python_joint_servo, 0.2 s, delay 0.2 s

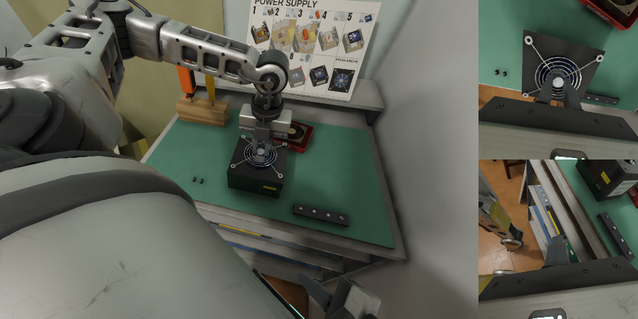R joints -28 9 -17 131 -136 74 -97, 231 -13 29, 17 76 -63, 86 20 47, 0. L joints 94 61 -106 118 -94 78 -93, 379 246 131, 0 0 -100, 50 -87 0, 21. Torso joints 478. Base. Head 44 51. Camera 95 53 506, 45 44 -78, 69 -72 0
right.servo_j([-0.496, 0.163, -0.294, 2.288, -2.382, 1.293, -1.699])
right.gripper.move(0.000)
left.servo_j([1.645, 1.062, -1.846, 2.068, -1.644, 1.370, -1.615])
left.gripper.move(0.021)
torso.move(0.478)
base.move(0.000, 0.000, 0.000)
head.move(0.766, 0.889)

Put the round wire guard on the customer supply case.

left.servo_j([1.637, 1.064, -1.850, 2.066, -1.652, 1.363, -1.622])
left.gripper.move(0.000)
head.move(0.764, 0.888)
